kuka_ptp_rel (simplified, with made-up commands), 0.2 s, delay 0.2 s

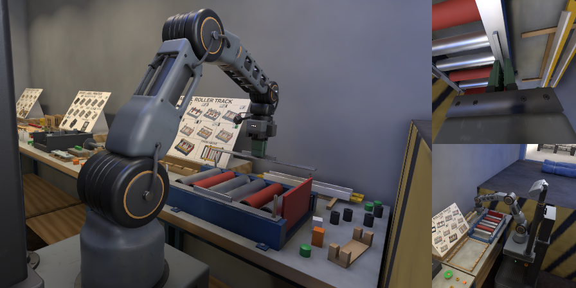R joints 2 23 88 0 69 -90, 545 -15 146, 0 0 -100, 100 -3 0, 5. Torso joints 434. Base. Camera -189 -356 299, 81 56 -17, 58 -81 6

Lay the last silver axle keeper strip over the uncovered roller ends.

PTP_REL {A1 0.02, A2 -0.11, A3 1.12, A4 0.00, A5 -1.72, A6 -0.02}
GRIP(0.4)
